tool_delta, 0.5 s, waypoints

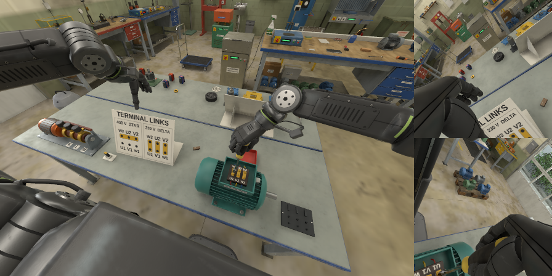R 122 387 268, 3 100 4, -96 4 -29, 21, tips 13 22 105, 17 53 105, 3 59 105, -10 51 102, -23 53 91. L -220 275 412, 0 100 0, -12 0 -99, 81, tips 13 10 103, 18 -89 104, 3 -90 105, -11 -90 102, -24 -88 86. Base. Camera 803, 0 77 64, 100 0 0

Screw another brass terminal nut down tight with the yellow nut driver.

R501501499499500492485t501528490i500487495m501489496r501497499l500499500 L500501500 B500500500
